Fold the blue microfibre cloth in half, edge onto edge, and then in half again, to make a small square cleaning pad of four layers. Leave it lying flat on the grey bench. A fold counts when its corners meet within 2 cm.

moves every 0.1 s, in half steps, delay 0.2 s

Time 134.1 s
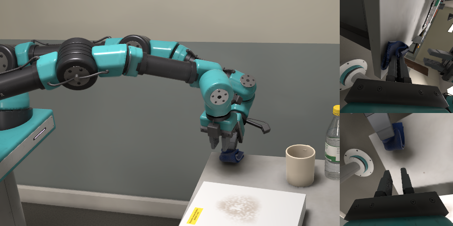C526 R525710610503599516591503459023 L531723628471547417484412455005

R512518527497494498500
R506510515
hold
hold
hold
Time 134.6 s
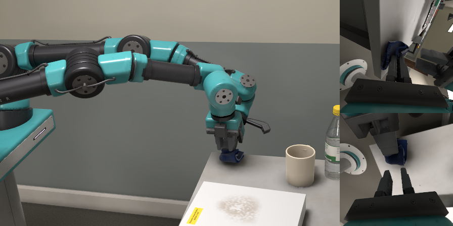C526 R528714616505599513594500467023 L531723628471547417484412455005

R498500499500498500500 L500500497500498500500
R498502496500494500500 L496500495500496500500
R498504493500490500500 L494500491503490500500
R496506495500486500500 L491502486506486499500
R495504494500484500500 L490500483504484498500
R494506491500484500500 L488500483503482500500
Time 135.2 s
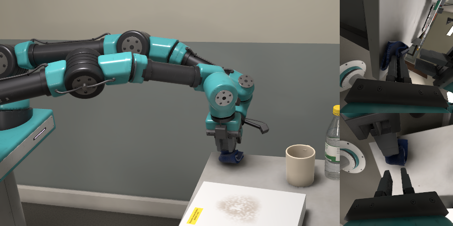C526 R527715615504599513596500473023 L530723626477549416487413452005

R494506491500484500500 L489500484504482501500
R494506491500482500500 L489500484506484499500
R494506491500482500500 L489500484506484499500
R496506492500484500500 L491498486506484499500
R496504495500490500500 L491500488503488500500
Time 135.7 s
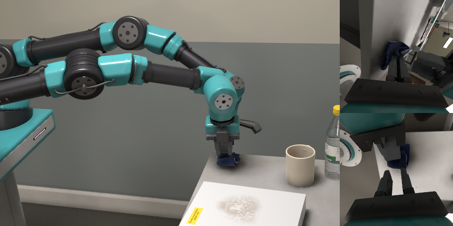C526 R526716613501599514600500491023 L527723621492553416495415447005

R498502496500494500500 L495500494503492500500
R500500497500496500500
hold
hold
R496494489500502500500
